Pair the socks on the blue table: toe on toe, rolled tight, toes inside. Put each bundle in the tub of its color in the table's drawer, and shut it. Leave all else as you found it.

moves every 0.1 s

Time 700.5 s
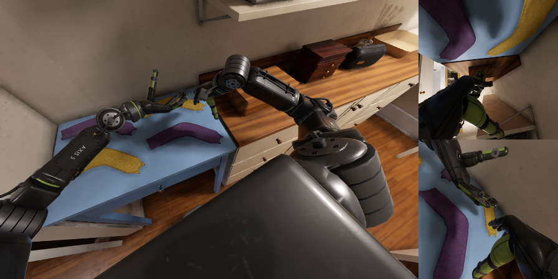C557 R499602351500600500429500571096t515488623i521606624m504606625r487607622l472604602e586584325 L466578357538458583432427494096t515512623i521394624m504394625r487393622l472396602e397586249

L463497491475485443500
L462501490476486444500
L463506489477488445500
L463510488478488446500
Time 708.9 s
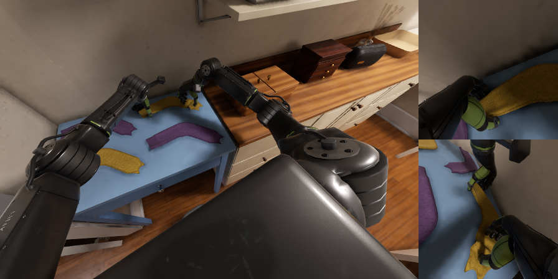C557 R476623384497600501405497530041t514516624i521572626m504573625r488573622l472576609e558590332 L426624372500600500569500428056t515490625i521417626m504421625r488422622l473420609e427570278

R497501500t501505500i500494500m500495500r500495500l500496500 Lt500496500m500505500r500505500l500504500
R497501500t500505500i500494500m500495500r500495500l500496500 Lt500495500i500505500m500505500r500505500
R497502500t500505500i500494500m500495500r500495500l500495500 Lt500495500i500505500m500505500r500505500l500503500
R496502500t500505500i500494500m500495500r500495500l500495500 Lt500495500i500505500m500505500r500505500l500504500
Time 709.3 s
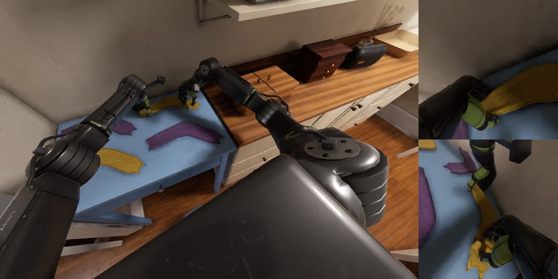C557 R474623384496600501405496530030t515521624i521564626m504566625r488567622l472571609e557590332 L426624372500600500569500428047t515487625i521421626m504428625r488428622l473423609e427570278

R496501500t500505500i500494500m500495500r500495500l500495500 Lt500495500i500506500m500505500r500505500
R497502500t500506500i500494500m500495500r500495500l500495500 Lt500495500i500506500m500505500r500505500l500504500
R497502500t500506500i500494500m500495500r500495500l500495500 Lt500494500i500506500m500505500r500505500l500504500
R496501500t500506500i500493500m500495500r500494500l500494500 Lt500494500i500506500m500505500r500505500l500504500
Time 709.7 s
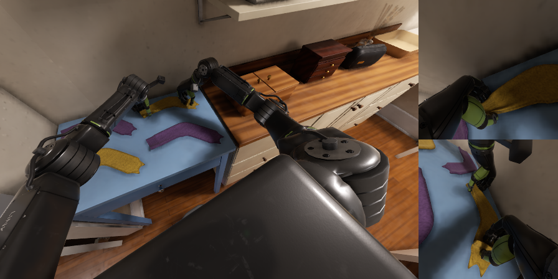C557 R473623385497600501405496531018t515526625i521557626m504560625r488561622l472564609e556590333 L426624372500600500569500428037t515482625i521427626m504434625r488434622l473428609e427570278

R496501500t500506500i500493500m500495500r500494500l500494500 Lt500494500i500507500m500505500r500505500l500505500
R497502500t500506500i500493499m500495500r500494500l500494500 Lt500493500i500507500m500505500r500505500l500505500
R497502500t500506500i500493498m500495500r500494500l500494500 Lt500493500i500507500m500505500r500505500l500505500
R497501500t500507500m500495500r500494500l500494500 L500502498t500493500i500508500m500505500r500505500l500506500
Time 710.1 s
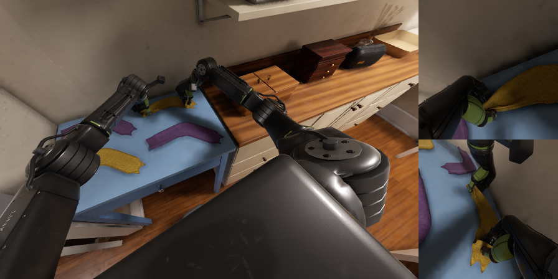C557 R472623385496600501405496531005t515532625i521550625m504554626r488553622l472557610e554590333 L426624372500600500569500428024t515476625i521434626m504440625r488440622l473434610e427570278

R497502500t500507500i500497499m500495500r500494500l501494500 Lt500493500i500508500m500505500r500505500l500506500
R497502500t500509499m500494499l501494500 Lt500493500i500508499m500505500r500505500l500506500
R498502499t501509498i499497499m500498499 Lt500493500i500509499m500505500r500505500l500506500
Rt502516495i499492497m500496498 Lt500493499i500508499m500505499r500505500l500506500
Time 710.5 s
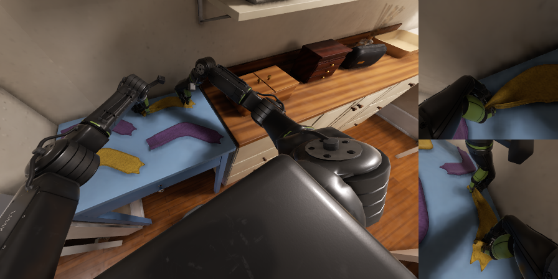C557 R471623386496600501405496531001t514534626i521550626m504550626r488547622l472550610e553589333 L426624372500600500569500428009t515468625i521443626m504446626r488447622l473442610e427570278

Rt502522492i498488495m500494497 Lt500492500i500506500m500506500r500506500l500506500
Rt502523492 Lt500492499i500506499m500505500l500506500
Rm501494497 Lt500492499i500507498l500505499
Rt503522492 Li500504499
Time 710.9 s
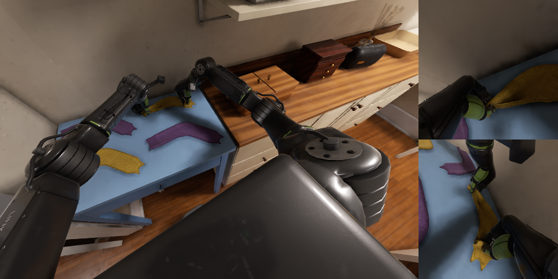C557 R471623385496600501405496531000t514536625i520550626m503550626r488547622l473549610e553589333 L426624372500600500569500427002t515466626i521447626m504450627r488452622l472449609e427570278

Ri500487495 Lt501485496i499507498m500504498
R501494497 L499494497500499500500t502478493i499511496m501506497
R502479494 L501477494t502475491i499513495m501507496e486482498
R503464490500500500500 L504462490m501508496e478470496
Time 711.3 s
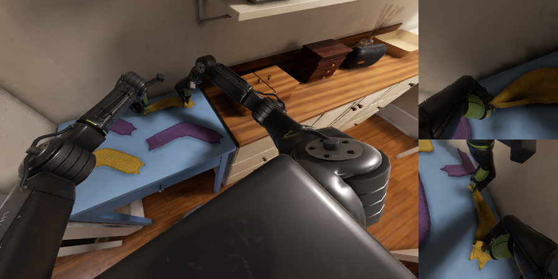C558 R471619384496600501405496530000t514536625i521550625m504550626r488547622l473549610e554588333 L427619370500600500569500428001t515465626i522448626m504450627r488453622l472451609e424567278

R506458485 L505457484
R506466485 L506466485
R503484492 L503483492
R500497498
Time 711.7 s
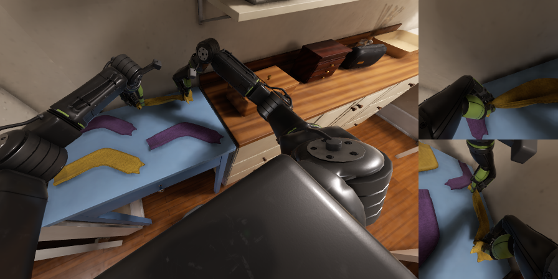C557 R473606380496600501405496530000t514536625i521549625m504550626r488547622l473549610e558585335 L429606366500600500569500428000t514464626i523449626m504450627r488453622l472451609e417560276

hold
hold
hold
L500500498
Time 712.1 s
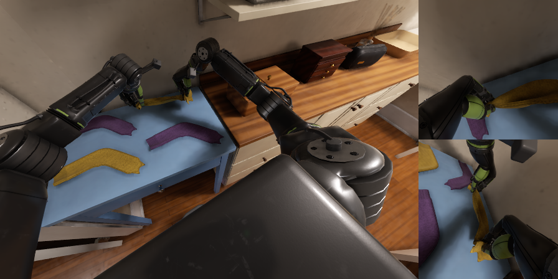C557 R473606380497600501405497530000t514536625i521549625m504550626r488547622l473549610e557584335 L429606366500600500569500428000t514464626i523449626m504450627r488453622l472451609e417560276

hold
hold
hold
hold
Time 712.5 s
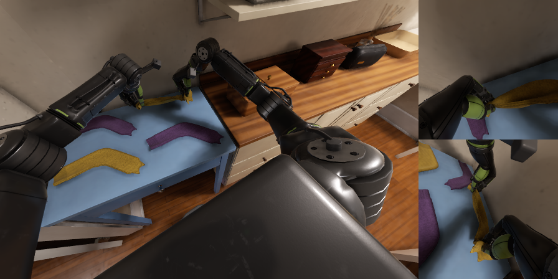C557 R473606380497600501405497530000t514536625i521549625m504550626r488547622l473549610e557584335 L429606366500600500569500428000t514464626i523449626m504450627r488453622l472451609e417560276

hold
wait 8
R493500483501501502500 L493500484503500503500
R486500466501501503500 L486500468506501505500
R482500459502501504500 L482501460507501506500
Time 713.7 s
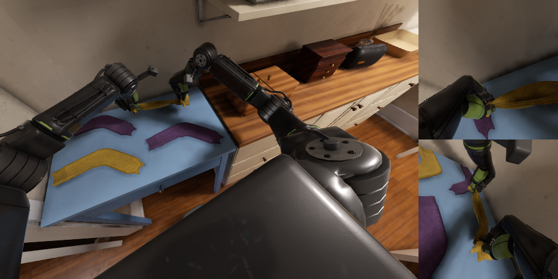C557 R469606370494600502405493531000t514536625i521549625m504550626r488547622l473549610e559587334 L425605357495600506569508428000t514464626i523449626m504450627r488453622l472451609e409561271

R482500460502501504500 L483501460507501506500e463503469
R483501461501501504500 L484501461506501506500
R485501463501501504500 L485501464505501506500
R491500477 L491502477503501503500
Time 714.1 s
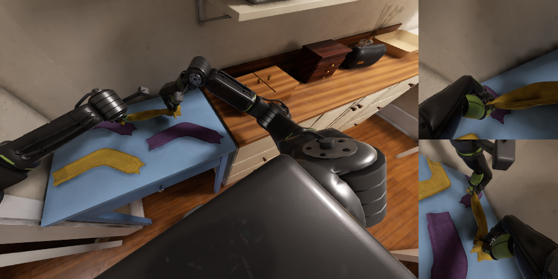C557 R462606355488599505406487533000t514536625i521549625m504550626r488547622l473549610e559592331 L418606342486598515566520428000t514464626i523449626m504450627r488453622l472451609e394563257

R497500492500500501500
L501501499500500500500
L501501500
hold
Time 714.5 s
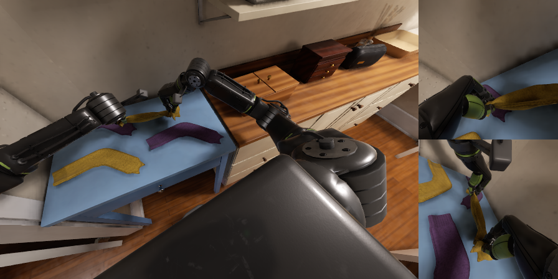C557 R462605354487599504407486533000t514536625i521549625m504550626r488547622l473549610e558593330 L418606342486598516566521428000t514464626i523449626m504450627r488453622l472451609e393563255

hold
hold
hold
Le502509500
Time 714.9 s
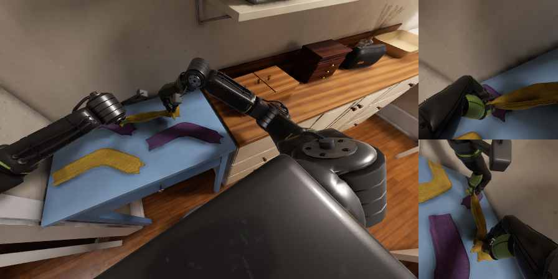C557 R462605354487599504406486533000t514536625i521549625m504550626r488547622l473549610e558593330 L418606342486598515566521428000t514464626i523449626m504450627r488453622l472451609e393563255

Le505524498
Le509533498
Le512535498
L501501499e515535498
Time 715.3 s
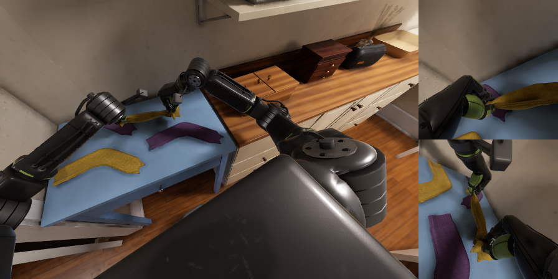C557 R462605354487599504406486533000t514536625i521549625m504550626r488547622l473549610e558593330 L418606342486598515566521428000t514464626i523449626m504450627r488453622l472451609e396576254

R501501499 Le517533499
L501501499e519532499
Le522531500
Le525529500
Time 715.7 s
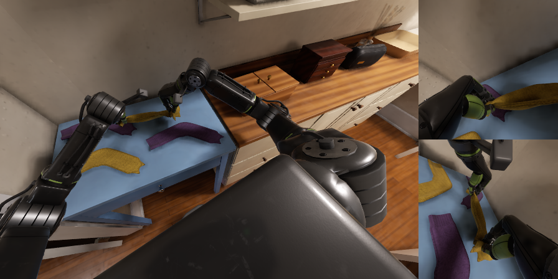C557 R462605354487599504406486533000t514536625i521549625m504550626r488547622l473549610e559593330 L418605342486598516566521428000t514464626i523449626m504449627r488453622l472451609e404590254

Le527527501
L501502499499500500500e525522501
Le514512501
L500500499
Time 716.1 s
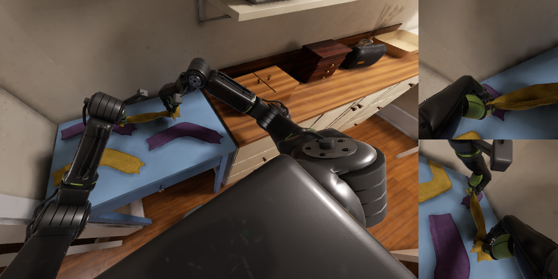C557 R462606354487599504406486533000t514536625i521549625m504550626r488547622l473549610e558593330 L418606342486598515566520428000t514464626i523449626m504449627r488453622l472451609e414599254

hold
L500500499
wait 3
R489501477 L490500478
R479501454 L480500456501500500500
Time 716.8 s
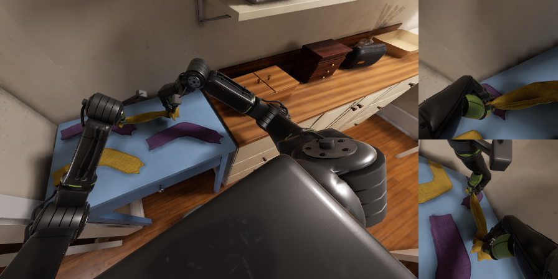C558 R460606350487599504407486533000t514536625i521549625m504550626r488547622l473549610e557594329 L416606338486598515566520428000t514464626i523449626m504449627r488453622l472451609e412600251

R475500444 L475501447
R476500445 L476501448
R476501447 L477501450
R476501447 L477501450e479501451
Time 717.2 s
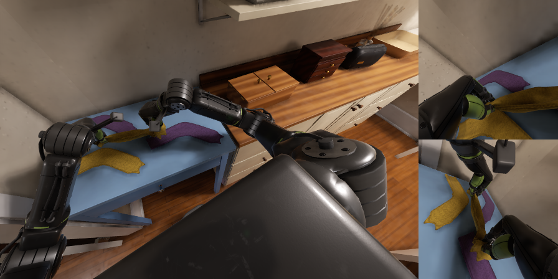C557 R450605327487599505407486533000t514536625i521549625m504550626r488547622l473549610e545599327 L405605316486598516566521428000t514464626i523449626m504449627r488453622l472451609e403605232

R476501446 L477501449e480497447
R477502447 L477501450
R481506453501499502500 L480502457
R484511463502500506500 L484505466
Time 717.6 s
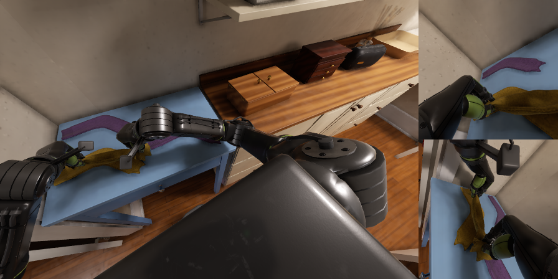C557 R440607305486599505407485532000t514536625i521549625m504550626r488547622l473549610e530603321 L396606295486598516566521428000t514464626i523449626m504449627r488453622l472451609e396604209

R487518477503500509500 L488508477
R489523488504500511500 L489510487
R488523497503500508500 L487510494
R485519503501499504500 L484510497
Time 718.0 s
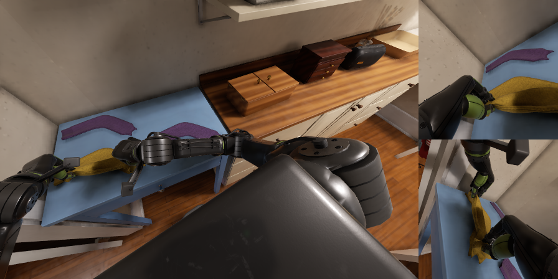C557 R433615298473596510410471532000t514536625i521550625m504550626r488547622l473549610e532610314 L390610288486598516566521428000t514464626i523449626m504449627r488453622l472451609e394602197

R485517505 L484509498
R488516504500500501500 L487508498
R493513503 L492505498
R498511502 L497503498
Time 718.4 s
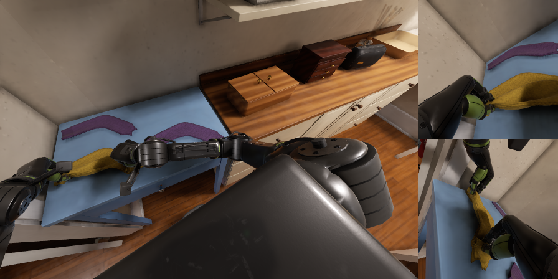C557 R428621300471595510410470531000t514536625i521550625m504550626r488547622l473549610e531612312 L384613288486598516566521428000t514464626i523449626m504449627r488453622l472451609e394600193

R500507500 L499502499
R501505500
hold
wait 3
L501501501
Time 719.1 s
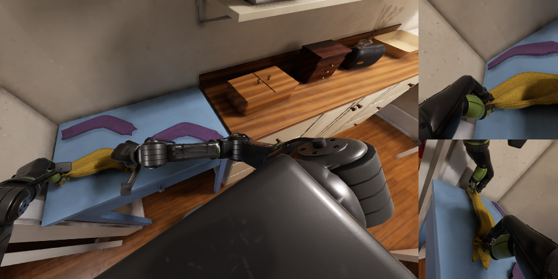C557 R427622300471595510410469531000t514536625i521550625m504550626r488547622l473549610e531612312 L383613287486598516566521428000t514464626i523449626m504449627r488453622l472451609e394600192

L501501502
L501501501
hold
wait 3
R500504501
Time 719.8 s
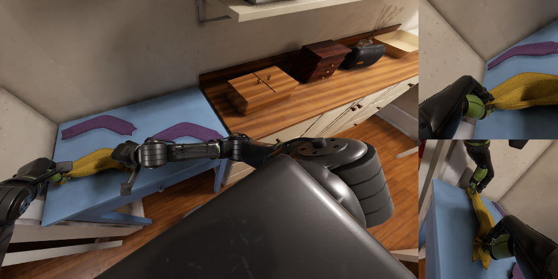C557 R427622300471595510410469531000t514536625i521550625m504550626r488547622l473549610e531612312 L384613288486598516566521428000t514464626i523449626m504449627r488453622l472451609e394601193

R499503501t502515494i500494497m500499498r499504500l498504501
R498502502t501498498i501510501m500513500r499517501l496515502 L498501501
R498502502t501482499i500526501m500522500r499527501l499526501e497497503 L494502502
R498501501t501477500i499528499m500525500r500527500l502526499 L491502503
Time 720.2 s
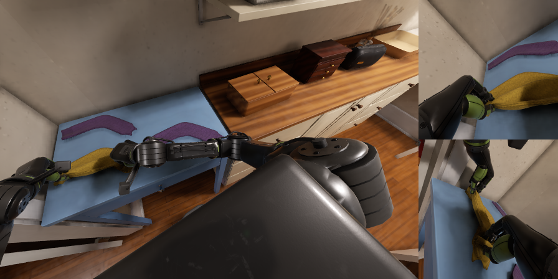C557 R426622301471595510410469531020t515531623i521565627m504566626r486568623l470569611e530611313 L382613288486598516566521428000t514464626i523449626m504449627r488453622l472451609e394600193

R498500501t501475501r501516499l503517498 L489502504
R498502501t501479500i500509499m500509499r501508499l502508498 L488502504
R499503501t500482500l500504499 L488502504
R499503500t500484499 L488502505
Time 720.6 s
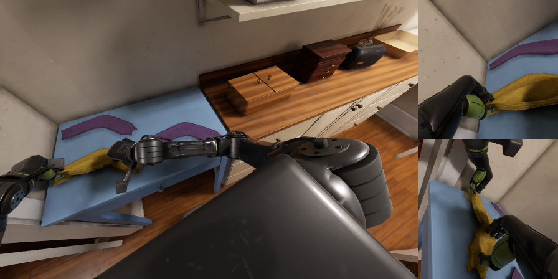C557 R425621301471595510410469531050t515515623i521579625m504579625r487580622l472581609e529610313 L376614290486598516566521428000t514464626i523449626m504449627r488453622l472451609e393599193

R499503500t500486500l500501500 L488502505
R499504501t500492500r500496500l500497500 L489502504
R499504501t500505501i500497500m500499500r500494500l500495500 L489502504
R499504501t501514500i500493499m500497500 L488502504
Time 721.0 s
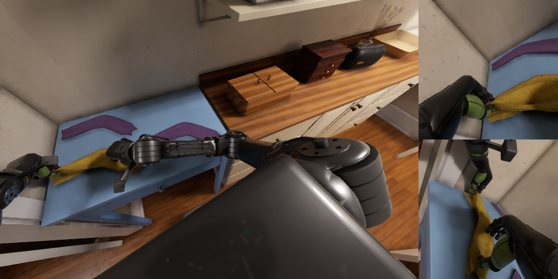C557 R424620302471595509410470531051t515513623i521578625m504579625r487576622l472578609e528610313 L370615292486598516566521428000t514464626i523449626m504449627r488453622l472451609e392599195

R498503502t501519499i500491499m500496500 L489503504
R497502502i500493499m500495499r500498500l500497500 L494506502
R498500501t500506500i500496500m500495500r500495500l500495500 L500509501
R499499500t500500501i500498500m500496500r500494500l500493500 L503511500
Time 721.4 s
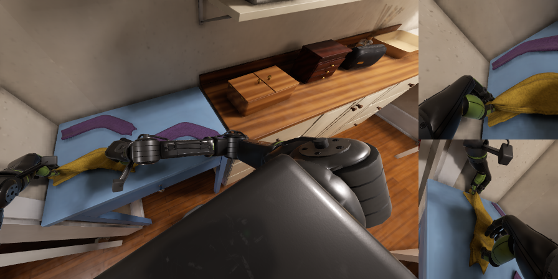C557 R423621302471595510410470531028t516528623i521570624m504573625r487571622l472574609e527610313 L368617293486598516566521428000t514464626i523449626m504449627r488453622l472451609e393599195

Rt500498501m500497501r500494500l500494500 L503510499
R500500500i500499500m500497500r500495500l501495500 L503509499
Rt500498500 L503509499e501500496
Ri500499501l500498500 L504508499
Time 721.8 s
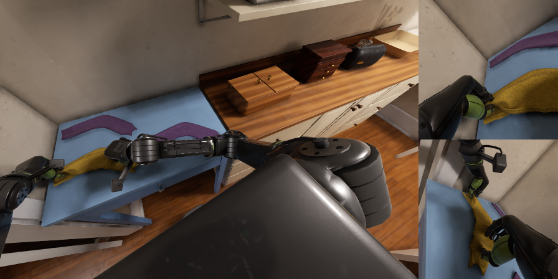C557 R422621302471595510410469531028t516526623i521569625m504570625r487565622l473568609e527610313 L369621293486598516566521428000t514464626i523449626m504449627r488453622l472451609e394600194

Rt499498500r500499500 L504506499
Rl500499500 L503504499
R501501500t500499501r500499500l500499500
hold
Rm500499501r500499500l500499500
